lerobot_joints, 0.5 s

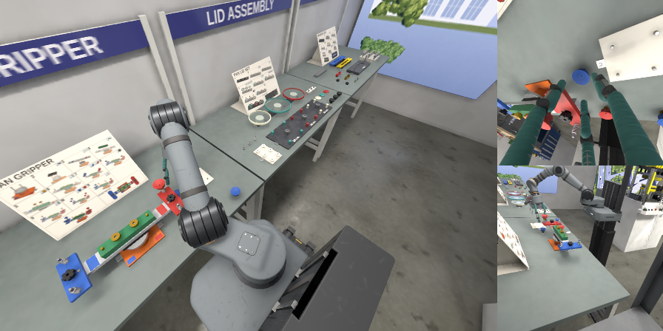R joints -21 43 52 79 -6 81 103, 568 -2 97, -18 37 -91, 35 -84 -41, 61. Torso joints 814. Base. Camera -7 113 793, 44 -46 -77, -73 -69 0
{"j1.pos": -21.2, "j2.pos": 43.4, "j3.pos": 51.6, "j4.pos": 79.0, "j5.pos": -5.8, "j6.pos": 81.3, "j7.pos": 102.6, "grip.pos": 48, "t1.pos": 813.9, "forward.pos": 0.0, "left.pos": 0.0, "turn_left.pos": 0.0}

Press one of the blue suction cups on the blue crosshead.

{"j1.pos": -24.1, "j2.pos": 46.0, "j3.pos": 54.2, "j4.pos": 81.6, "j5.pos": -2.5, "j6.pos": 74.4, "j7.pos": 103.7, "grip.pos": 48, "t1.pos": 813.9, "forward.pos": 0.0, "left.pos": 0.1, "turn_left.pos": 0.0}
